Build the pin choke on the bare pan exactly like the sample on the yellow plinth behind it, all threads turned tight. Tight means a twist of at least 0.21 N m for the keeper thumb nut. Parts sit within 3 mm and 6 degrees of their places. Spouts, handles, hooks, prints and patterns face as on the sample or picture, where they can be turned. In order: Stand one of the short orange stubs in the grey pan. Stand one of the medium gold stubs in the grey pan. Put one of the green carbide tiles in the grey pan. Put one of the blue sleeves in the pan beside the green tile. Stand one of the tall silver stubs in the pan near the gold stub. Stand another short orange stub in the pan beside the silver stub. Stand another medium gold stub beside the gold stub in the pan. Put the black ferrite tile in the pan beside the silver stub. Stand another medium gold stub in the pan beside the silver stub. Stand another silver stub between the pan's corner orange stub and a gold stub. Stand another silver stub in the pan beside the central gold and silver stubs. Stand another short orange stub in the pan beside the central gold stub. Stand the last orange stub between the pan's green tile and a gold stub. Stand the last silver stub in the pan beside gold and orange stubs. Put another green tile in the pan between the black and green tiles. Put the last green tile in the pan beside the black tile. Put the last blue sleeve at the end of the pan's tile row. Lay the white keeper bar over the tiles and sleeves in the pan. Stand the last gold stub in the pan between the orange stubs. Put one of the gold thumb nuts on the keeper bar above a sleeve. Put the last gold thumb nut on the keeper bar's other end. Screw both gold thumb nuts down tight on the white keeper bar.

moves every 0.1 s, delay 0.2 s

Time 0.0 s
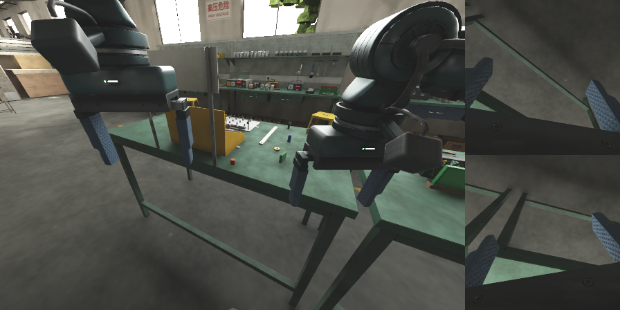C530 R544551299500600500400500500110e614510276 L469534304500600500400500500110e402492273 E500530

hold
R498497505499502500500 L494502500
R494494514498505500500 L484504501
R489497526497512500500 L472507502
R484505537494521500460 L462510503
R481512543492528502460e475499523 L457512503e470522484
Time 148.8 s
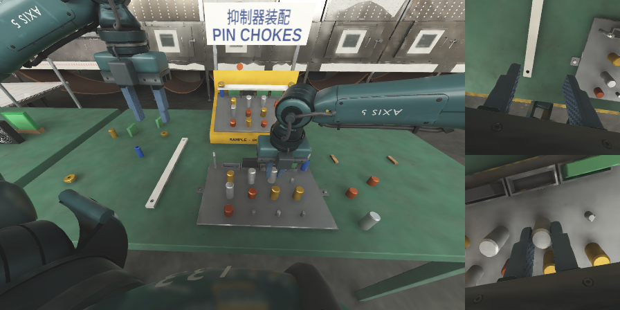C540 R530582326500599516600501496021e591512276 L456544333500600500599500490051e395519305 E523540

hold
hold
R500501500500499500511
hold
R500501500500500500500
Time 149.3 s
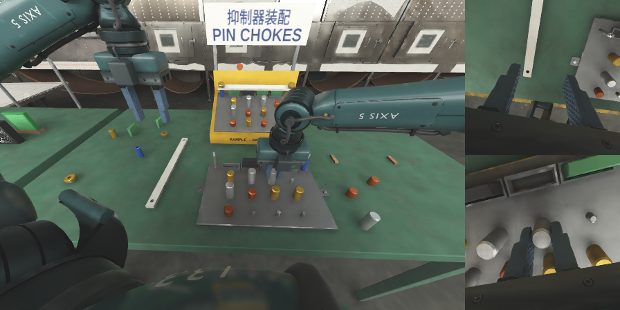C540 R530583326500599517600501497021e591513276 L456544333500600500599500490051e395519305 E523540

hold
R500494500
R500482500
R506472499
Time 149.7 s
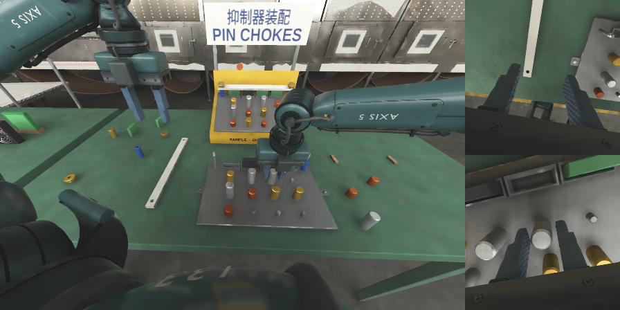C540 R530584326500599517600500497032e591512276 L456544333500600500599500490051e395519305 E523540

R519468497500498500500
R532473494500495500500
R544485491500494500500
R551497490500493499512
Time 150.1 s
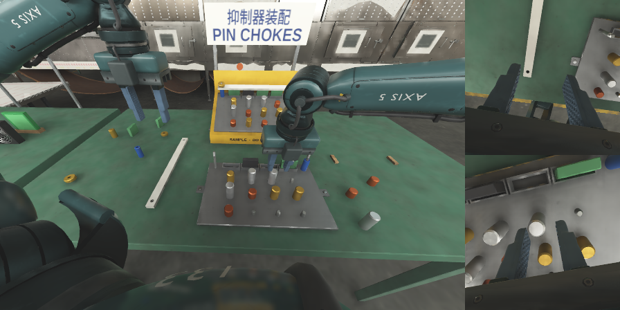C540 R538570325499599517600501501032e597508269 L456544333500600500599500490051e395519305 E523540

R554503490500492499500
R553506489500492500500e534510468
R553507489500492500500e531511467
R551509490500492500500e527513469
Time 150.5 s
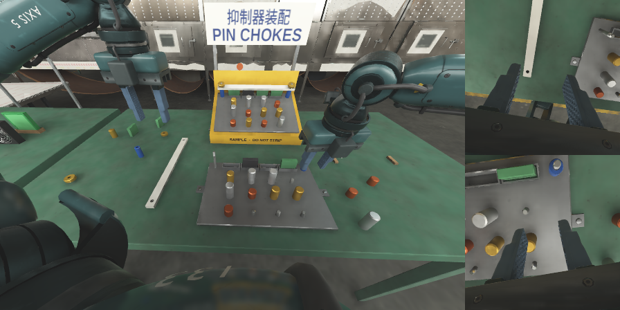C540 R558570321498598517599500511044e614512256 L456544333500600500599500490051e395519305 E523540

R548515491500493500500
R538519493500495500500
R523522495499497499500
R508517498
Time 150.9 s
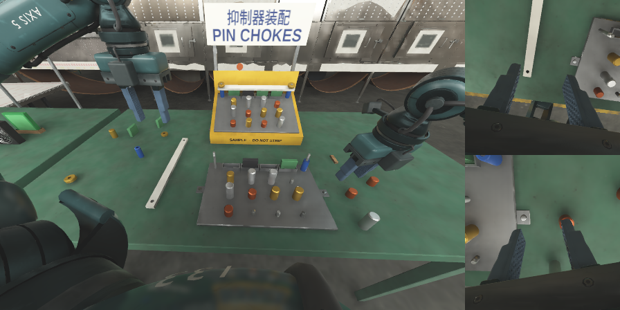C540 R582577316496598518597500522044e624519243 L456544334500600500599500490051e394520305 E523540

R502508500
hold
R500500500
hold
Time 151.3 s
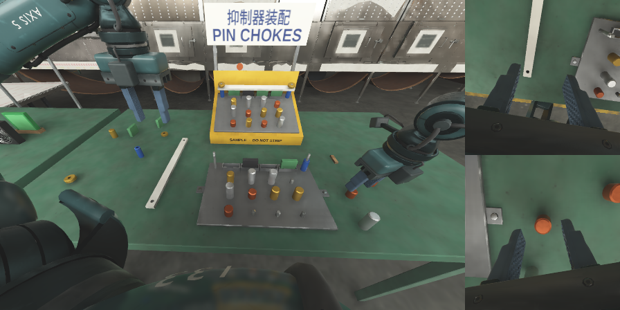C540 R584581316496599517597500523044e625521243 L456544333500600500599500490051e394520305 E523540

R500505500500500501492
R499515500
R499520501
R499518501
R500512500
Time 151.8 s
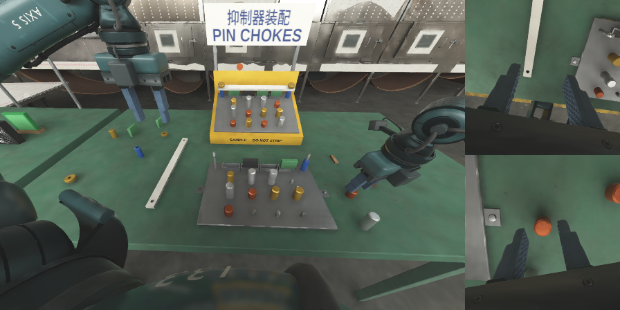C540 R584586316496598517597500523036e625523243 L456544333500600500599500490051e394519305 E523540

R500506499
hold
R500500500
R500499500500500500464
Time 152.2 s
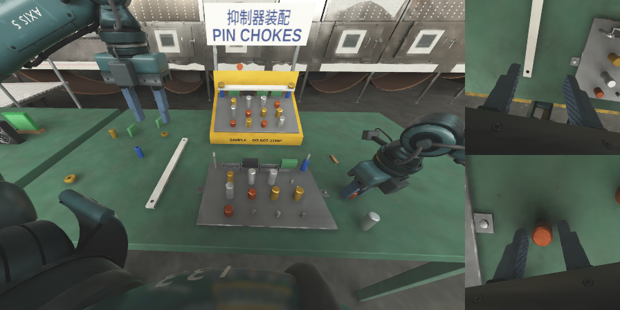C540 R584590316496598517597500523036e626525244 L456544333500600500599500490051e394519305 E523540

hold
hold
hold
hold
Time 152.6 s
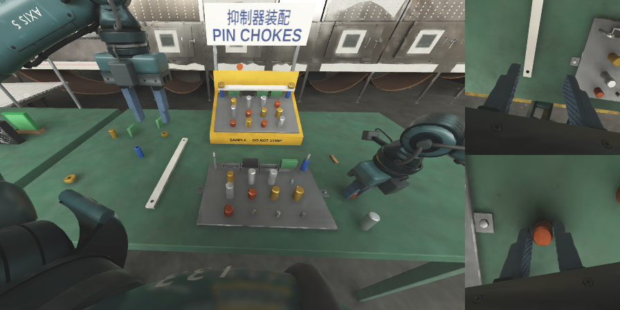C540 R584590316496598517597500523022e626525244 L456544333500600500599500490051e395519305 E523540

hold
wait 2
R496491499
R489481497501499500500
R475478493501497500500
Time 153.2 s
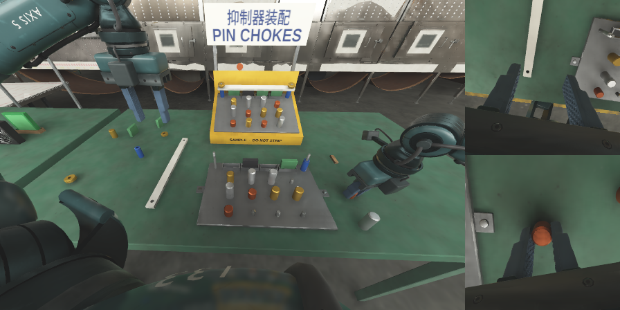C540 R583589316495598517597501523021e625524244 L456544333500600500599500490051e394519305 E523540

R462480490500495500500e490484510
R454483487499494500500e487483514
R451485486500494501500e485484516
R452487486500493501500
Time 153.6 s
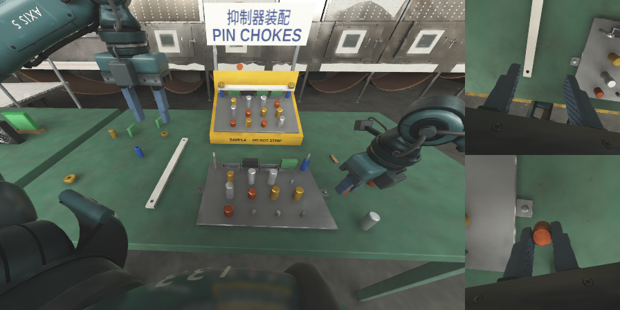C540 R568579311495598517595500530021e622518247 L456544333500600500599500490051e395519305 E523540

R451487486500492500500
R451490486500493500500
R450493486500493501500
R455503487500494501500
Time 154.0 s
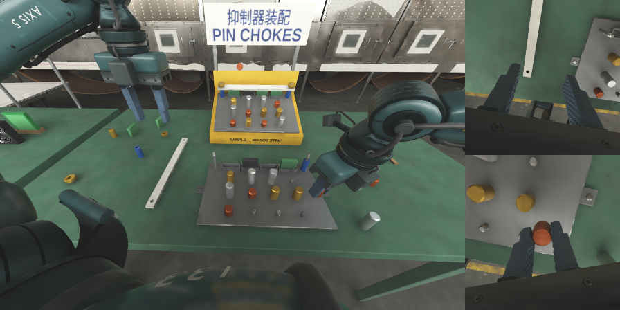C540 R546574305493598517592500540021e613511256 L456544333500600500599500490051e395519305 E523540

R461514488500495500500
R476519493500496500500
R490520497e493506510
R498513499e498504504
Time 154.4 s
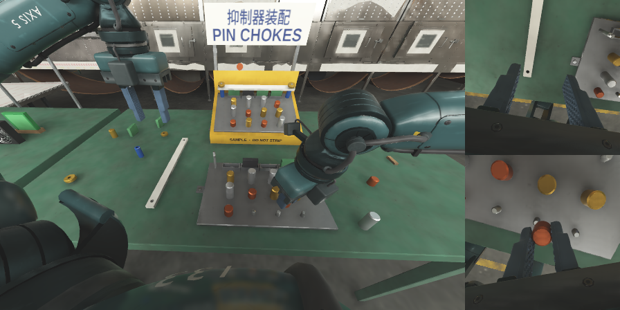C540 R530580300491598516588500547021e604510266 L456544333500600500599500490051e395519305 E523540

hold
hold
hold
hold
hold
